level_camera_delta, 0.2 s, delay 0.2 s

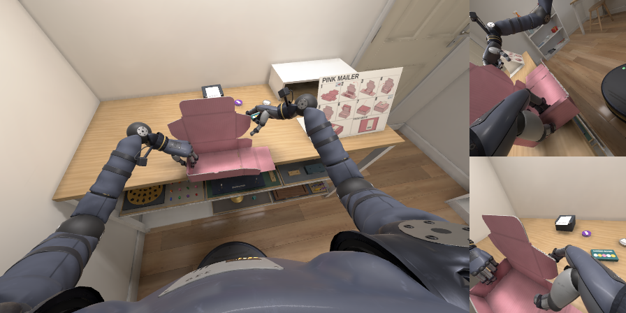R 57 454 475, -67 67 -32, -39 6 92, 64, tips 15 8 124, 24 86 126, 7 87 125, -10 40 66, -21 39 60. L -195 565 362, 9 100 1, -99 9 -8, 8, tips 15 -35 125, 24 -59 126, 6 -59 126, -10 -40 66, -21 -39 59. Base. Head -10 55. Camera 1412, 0 81 58, 100 0 0

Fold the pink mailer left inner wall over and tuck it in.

R500500500500500500499t500499500i500500500r500500500l500500500 L499506500500500500492t503469486i496517493m499515493r500500497l500500497 B500500500
